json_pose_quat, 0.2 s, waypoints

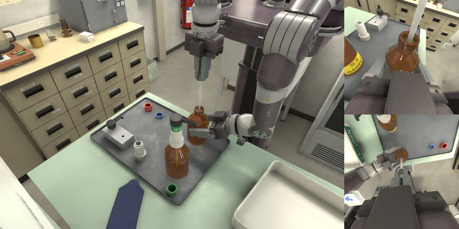R 378 -2 287, 0 0 -100, 7 -100 0, 11. L 379 0 78, 20 -88 -42, -97 -23 0, 77. Base. Camera 840 329 633, -53 -53 -67, -69 73 -3
{"right": {"position": [0.378, -0.002, 0.287], "rotation": [0.001, 0.999, 0.035, 0.000], "gripper": 0.011}, "left": {"position": [0.379, 0.000, 0.078], "rotation": [0.336, 0.661, -0.523, 0.420], "gripper": 0.077}, "base": [0.000, 0.000, 0.000]}

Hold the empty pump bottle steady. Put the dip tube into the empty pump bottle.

{"right": {"position": [0.377, -0.002, 0.239], "rotation": [0.000, 0.999, 0.035, 0.002], "gripper": 0.008}, "left": {"gripper": 0.071}}
